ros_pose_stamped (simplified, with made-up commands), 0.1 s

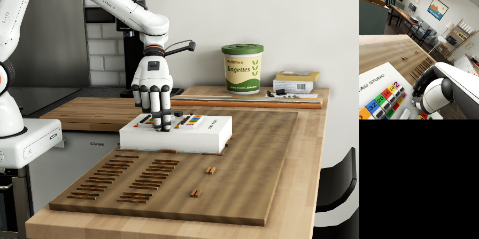R 573 36 100, 1 0 -100, 19 -98 0, 17, tips 21 47 177, 34 87 179, 9 85 178, -14 61 79, -31 60 72. Base. Camera 1034 -1577 544, -24 94 -25, 97 24 -4
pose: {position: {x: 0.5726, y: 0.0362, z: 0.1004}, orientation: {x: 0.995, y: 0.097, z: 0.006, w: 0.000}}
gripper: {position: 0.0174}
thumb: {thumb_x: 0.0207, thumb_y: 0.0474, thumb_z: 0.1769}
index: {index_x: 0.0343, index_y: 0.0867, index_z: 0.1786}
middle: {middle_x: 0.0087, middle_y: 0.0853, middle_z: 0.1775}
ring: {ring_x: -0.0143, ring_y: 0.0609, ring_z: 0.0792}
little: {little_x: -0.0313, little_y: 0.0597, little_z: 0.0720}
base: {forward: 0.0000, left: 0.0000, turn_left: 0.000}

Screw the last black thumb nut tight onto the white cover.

pose: {position: {x: 0.5748, y: 0.0373, z: 0.1006}, orientation: {x: 0.997, y: -0.078, z: 0.006, w: 0.002}}
gripper: {position: 0.0029}
thumb: {thumb_x: 0.0249, thumb_y: 0.0631, thumb_z: 0.1726}
index: {index_x: 0.0322, index_y: 0.0752, index_z: 0.1749}
middle: {middle_x: 0.0080, middle_y: 0.0789, middle_z: 0.1752}
ring: {ring_x: -0.0149, ring_y: 0.0607, ring_z: 0.0795}
little: {little_x: -0.0307, little_y: 0.0596, little_z: 0.0720}
base: {forward: 0.0001, left: -0.0001, turn_left: 0.000}
